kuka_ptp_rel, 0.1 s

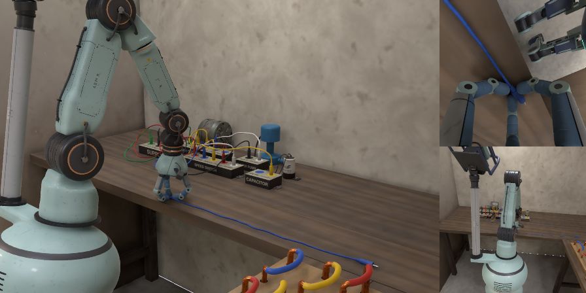R joints 12 3 142 18 26 -150, 259 -33 -1, -1 10 -100, -52 85 9, 15, tips 0 -14 131, 14 8 132, -14 8 132. Torso joints 134. Base. Camera -723 -1104 560, 72 64 -26, 66 -75 -1

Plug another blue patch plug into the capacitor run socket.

GRIP(0.0)
SET_thumb({thumb_x 0.0, thumb_y 2.2, thumb_z -1.3})
SET_index({index_x -2.9, index_y -1.4, index_z -2.2})
SET_middle({middle_x 2.9, middle_y -1.6, middle_z -1.9})
